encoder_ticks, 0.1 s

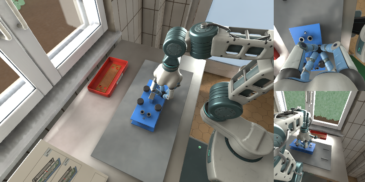R joints 18 -26 -19 124 0 74 -122, 452 -15 1027, 1 0 -100, -65 76 0, 18, tips 0 -18 157, 18 0 157, 0 19 157, -18 0 157. Torso joints 558. Base. Camera 380 379 1570, 27 -52 -81, -89 -45 -2
2247,1756,1834,3460,2043,2893,665,18,0,-18,157,18,0,157,0,19,157,-18,0,157,558,0,0,2048

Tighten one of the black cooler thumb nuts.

2195,1843,1828,3479,2040,2885,980,19,0,-19,158,18,0,157,0,19,158,-19,0,158,557,0,0,2048
